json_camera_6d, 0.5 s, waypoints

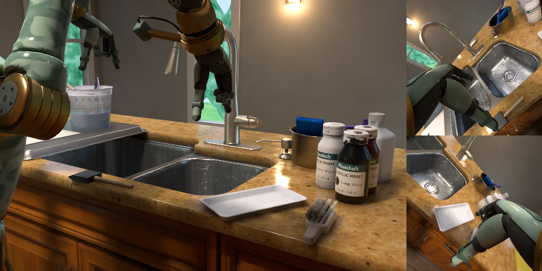R 17 -41 643, 0 98 21, 55 -17 82, 61, tips 13 -10 103, 13 89 104, 5 37 69. L -224 -153 858, -1 98 21, -55 17 -82, 61, tips 13 11 103, 13 -89 104, 5 -37 63. Camera 313, 0 -98 -21
{"right": {"position": [0.017, -0.041, 0.643], "rotation": [-0.836, -0.117, 0.535, 0.548, -0.170, 0.819], "gripper": 0.061, "thumb": [0.013, -0.010, 0.103], "index": [0.013, 0.089, 0.104], "middle": [0.005, 0.037, 0.069]}, "left": {"position": [-0.224, -0.153, 0.858], "rotation": [0.836, 0.117, -0.535, -0.548, 0.169, -0.819], "gripper": 0.061, "thumb": [0.013, 0.011, 0.103], "index": [0.013, -0.089, 0.104], "middle": [0.005, -0.037, 0.063]}}

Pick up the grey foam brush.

{"right": {"position": [0.016, -0.039, 0.645], "rotation": [-0.855, -0.105, 0.508, 0.518, -0.177, 0.837], "gripper": 0.046, "thumb": [0.013, 0.001, 0.101], "index": [0.013, 0.078, 0.101], "middle": [0.005, 0.036, 0.063]}, "left": {"position": [-0.224, -0.146, 0.860], "rotation": [0.836, 0.117, -0.535, -0.548, 0.171, -0.819], "gripper": 0.046, "thumb": [0.013, -0.001, 0.101], "index": [0.013, -0.078, 0.101], "middle": [0.005, -0.037, 0.063]}}
